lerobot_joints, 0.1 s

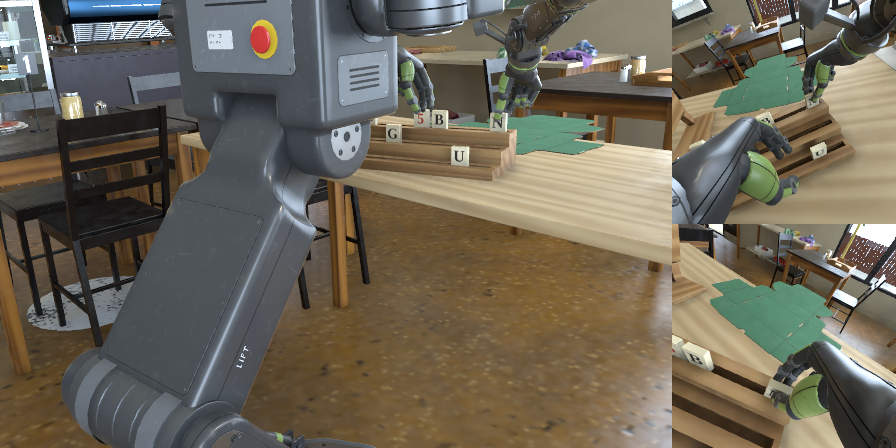R joints 96 17 -117 63 -85 29 -131, 660 -25 894, -5 34 -94, 99 15 0, 10, tips 15 34 125, 24 59 126, 6 59 126, -10 41 66, -21 39 59. L joints 66 39 -69 120 41 -82 89, 486 70 932, 5 -33 -94, -99 -15 0, 31, tips 15 -24 124, 24 -69 125, 6 -69 125, -10 -41 66, -22 -39 59. Torso joints 390. Base. Camera -651 -651 1127, 72 61 -32, 64 -77 -4
{"right_j1.pos": 95.8, "right_j2.pos": 16.7, "right_j3.pos": -117.4, "right_j4.pos": 63.3, "right_j5.pos": -84.7, "right_j6.pos": 29.3, "right_j7.pos": -131.4, "right_grip.pos": 11, "right_thumb_x.pos": 15.4, "right_thumb_y.pos": 34.1, "right_thumb_z.pos": 125.0, "right_index_x.pos": 24.1, "right_index_y.pos": 59.4, "right_index_z.pos": 125.5, "right_middle_x.pos": 6.4, "right_middle_y.pos": 59.0, "right_middle_z.pos": 125.9, "right_ring_x.pos": -9.7, "right_ring_y.pos": 40.6, "right_ring_z.pos": 65.9, "right_little_x.pos": -21.3, "right_little_y.pos": 38.6, "right_little_z.pos": 59.2, "left_j1.pos": 66.0, "left_j2.pos": 39.1, "left_j3.pos": -69.1, "left_j4.pos": 119.7, "left_j5.pos": 41.1, "left_j6.pos": -81.7, "left_j7.pos": 89.0, "left_grip.pos": 32, "left_thumb_x.pos": 15.2, "left_thumb_y.pos": -23.7, "left_thumb_z.pos": 124.2, "left_index_x.pos": 23.7, "left_index_y.pos": -69.5, "left_index_z.pos": 125.5, "left_middle_x.pos": 5.9, "left_middle_y.pos": -69.3, "left_middle_z.pos": 125.3, "left_ring_x.pos": -9.8, "left_ring_y.pos": -40.7, "left_ring_z.pos": 65.9, "left_little_x.pos": -21.6, "left_little_y.pos": -39.3, "left_little_z.pos": 59.1, "t1.pos": 389.7, "forward.pos": 0.0, "left.pos": 0.0, "turn_left.pos": 0.0}

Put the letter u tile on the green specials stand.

{"right_j1.pos": 95.6, "right_j2.pos": 16.6, "right_j3.pos": -117.6, "right_j4.pos": 63.3, "right_j5.pos": -84.9, "right_j6.pos": 29.1, "right_j7.pos": -131.2, "right_grip.pos": 0, "right_thumb_x.pos": 15.4, "right_thumb_y.pos": 35.1, "right_thumb_z.pos": 124.0, "right_index_x.pos": 24.1, "right_index_y.pos": 54.4, "right_index_z.pos": 125.5, "right_middle_x.pos": 6.4, "right_middle_y.pos": 59.1, "right_middle_z.pos": 124.9, "right_ring_x.pos": -9.7, "right_ring_y.pos": 40.7, "right_ring_z.pos": 65.8, "right_little_x.pos": -21.1, "right_little_y.pos": 38.6, "right_little_z.pos": 59.2, "left_j1.pos": 67.3, "left_j2.pos": 31.9, "left_j3.pos": -71.4, "left_j4.pos": 111.0, "left_j5.pos": 38.8, "left_j6.pos": -79.9, "left_j7.pos": 88.6, "left_grip.pos": 33, "left_thumb_x.pos": 15.4, "left_thumb_y.pos": -23.8, "left_thumb_z.pos": 124.2, "left_index_x.pos": 23.7, "left_index_y.pos": -69.5, "left_index_z.pos": 125.4, "left_middle_x.pos": 5.8, "left_middle_y.pos": -69.8, "left_middle_z.pos": 125.3, "left_ring_x.pos": -9.8, "left_ring_y.pos": -40.7, "left_ring_z.pos": 65.9, "left_little_x.pos": -21.7, "left_little_y.pos": -39.4, "left_little_z.pos": 58.5, "t1.pos": 391.3, "forward.pos": 0.0, "left.pos": 0.2, "turn_left.pos": 0.0}
